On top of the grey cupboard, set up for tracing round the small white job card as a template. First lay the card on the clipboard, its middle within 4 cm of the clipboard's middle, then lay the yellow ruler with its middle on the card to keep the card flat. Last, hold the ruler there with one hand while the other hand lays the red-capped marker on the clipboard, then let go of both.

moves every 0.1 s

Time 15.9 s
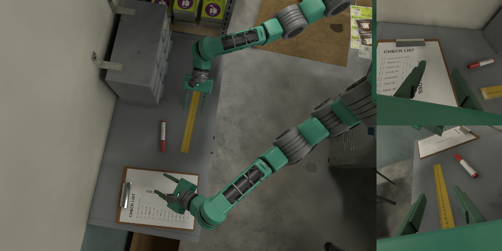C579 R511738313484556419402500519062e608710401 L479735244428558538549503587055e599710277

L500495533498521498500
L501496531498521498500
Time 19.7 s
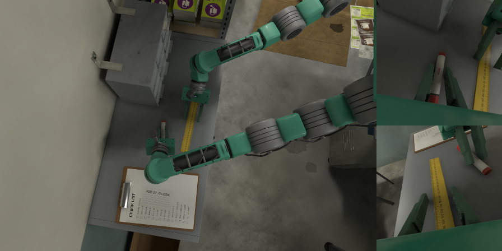C579 R509750306484556419402500519052e605708397 L479751299499568574600500501019e568690281

L500499500
hold
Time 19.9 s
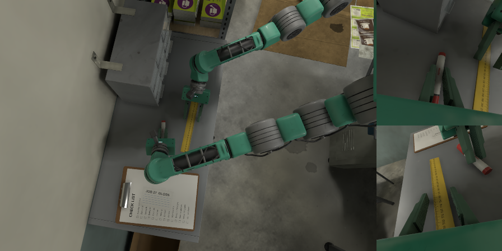C579 R509750306484556419402500519046e605708397 L480751299499568574600500501016e568690281

hold
L500500500500500500493
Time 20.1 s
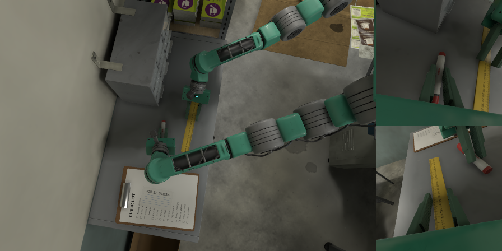C579 R509751306484556419402500519034e605708397 L480751299499568574600500501016e568690281

hold
R500498500 L500499500
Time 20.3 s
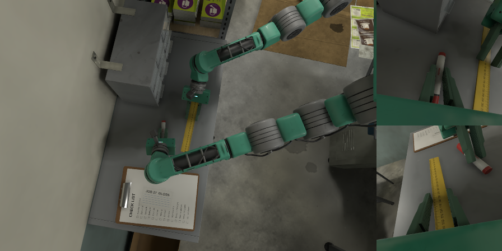C579 R509751306484556419402500519033e605708397 L480751299499568574600500501016e568690281

R500492500499500500494 L500492500
R500484500 L500484500
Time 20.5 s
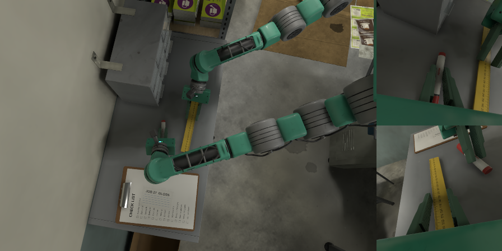C579 R509750306484556419402500519033e605708397 L480750299499568574600500501016e569690281

R500474500 L500474500
R500469500 L500469500e503494501
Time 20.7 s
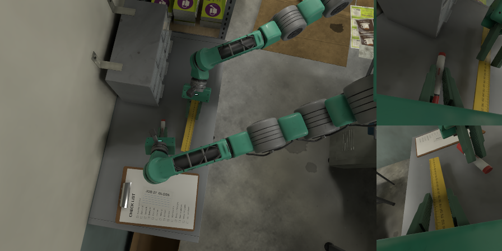C579 R509743306484556418402500519033e605707397 L480744299499568573600500501016e569689281

R500476500 L500477500500501500504e502496501
L500490500e501498500
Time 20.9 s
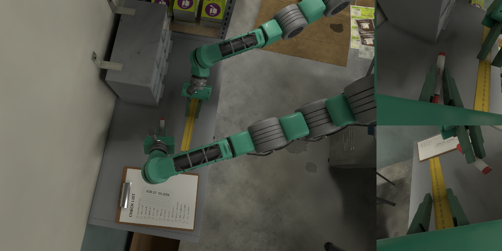C579 R509739306484556419402500519033e605706397 L479740299499568573600500501016e570688282

Le500499500
R500500500
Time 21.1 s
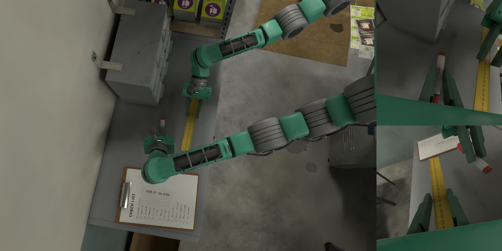C579 R509739306484556419402500519033e605706397 L480740299500568573600500500016e570688282

hold
hold
hold
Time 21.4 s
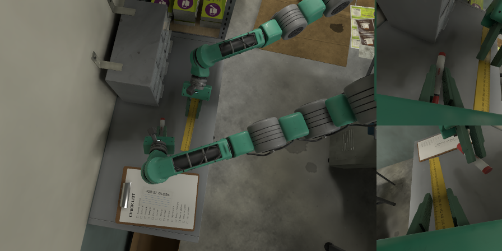C579 R509739306484556418402500519033e605706397 L480740299500568573600500500016e569688282

hold
B500500505
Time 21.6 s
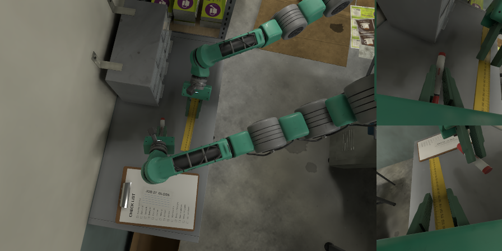C579 R509739306484556418402500519033e605706397 L480740299500568573600500500016e569688282

B501500515
R500500499 L500500499 B502499526
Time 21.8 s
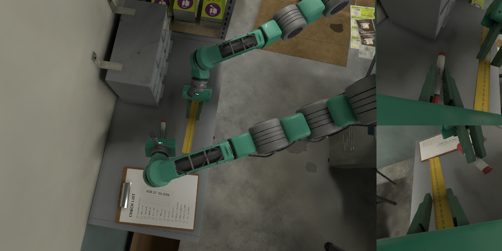C579 R511739303486556418401500516033e604706397 L481740295498568573600500503016e571688280

B503499537
B503499547
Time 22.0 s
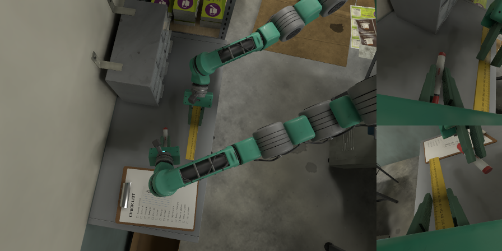C579 R512739298490556418401500513033e602706395 L483740289495568573600500507016e574688277

B504499557
B504499564
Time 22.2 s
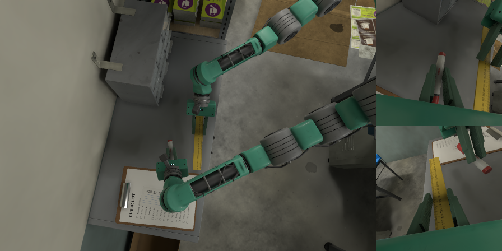C579 R519739285498556417400500502033e599706392 L490740274487568572599500517016e580688273

B505499570
B505499576
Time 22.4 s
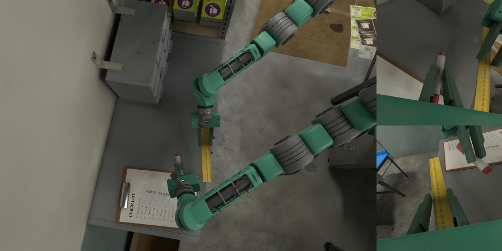C579 R526739273507556417400500492033e595706388 L499740259480568571596500527016e588688267

B506499579
B506499583
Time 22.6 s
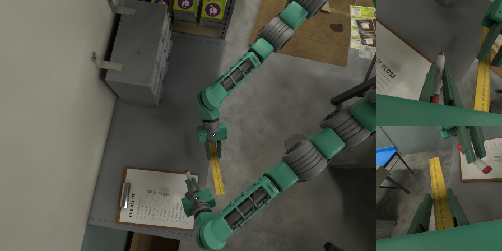C579 R536739261516556419402500480033e591706383 L511740243472568568592500538016e598688262

B506498584
B506498584
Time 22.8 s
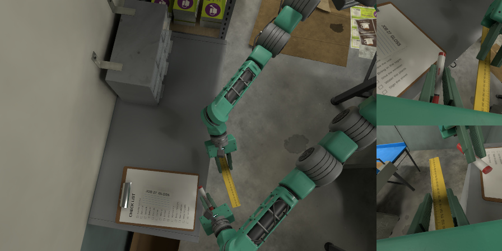C579 R548739249526556421405500468033e587706377 L525740229464568564587500550016e609688258

B505499580
B505499578
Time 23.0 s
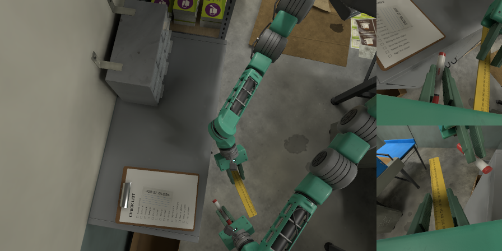C579 R560739239535556425409500458033e584706371 L540740217456568559581500559016e620688256

B505499573
B505499566
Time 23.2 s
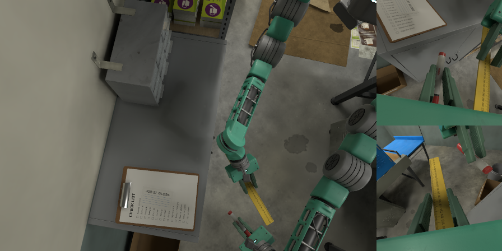C579 R572739232543556429414500448033e582706366 L555740207450568554574500567016e631688255

B504499559
B503499551
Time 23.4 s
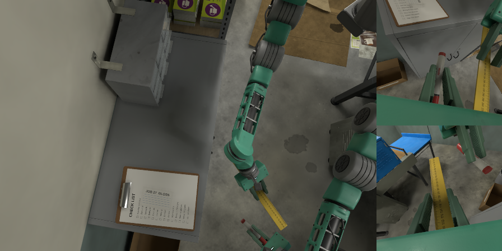C579 R582739227549556433419500441033e581706361 L567740201446568550568500573016e639688254

B503499541
B502499530
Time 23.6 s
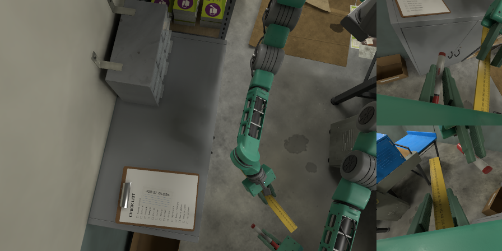C579 R589739224552556436422500437033e581706357 L575740197443568547564500577016e645688255

B502500520
B501500510
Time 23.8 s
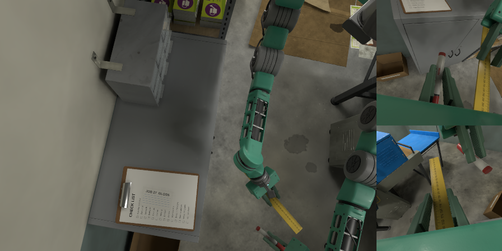C579 R592739223554556437424500435033e580706356 L579740196442568546562500578016e648688255

B502498510
B505493521
